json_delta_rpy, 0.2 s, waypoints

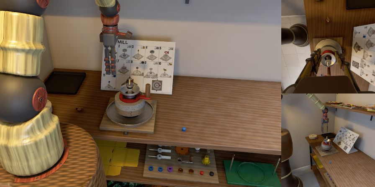R 612 -217 272, 0 1 -100, 98 -22 0, 52. Base. Camera -502 -225 840, 84 -10 -54, -11 -99 1

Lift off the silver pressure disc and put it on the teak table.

{"arm": {"position": {"x": -14.6, "y": -51.5, "z": -3.9}, "rotation": {"roll": -0.5, "pitch": 0.2, "yaw": 0.0}}, "base": {"forward": -0.1, "left": -0.1, "turn_left": 0.0}}
